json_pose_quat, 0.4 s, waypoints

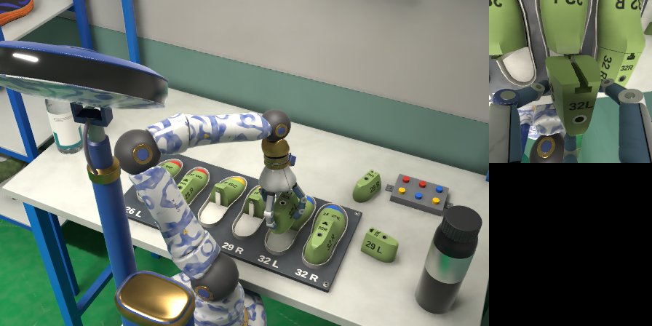R 292 -64 118, -17 -16 -97, -49 -84 23, 66, tips 0 -42 146, 38 21 146, -33 19 146. Base. Camera -656 -405 1156, 69 32 -65, 42 -91 1
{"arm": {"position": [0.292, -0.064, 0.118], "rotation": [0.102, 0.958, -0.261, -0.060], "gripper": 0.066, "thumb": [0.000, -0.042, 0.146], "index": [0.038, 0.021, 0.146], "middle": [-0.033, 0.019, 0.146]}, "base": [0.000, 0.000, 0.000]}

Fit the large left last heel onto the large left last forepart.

{"arm": {"position": [0.296, -0.064, 0.114], "rotation": [0.104, 0.958, -0.260, -0.062], "gripper": 0.051, "thumb": [0.000, -0.027, 0.143], "index": [0.017, 0.008, 0.140], "middle": [-0.018, 0.013, 0.142]}}
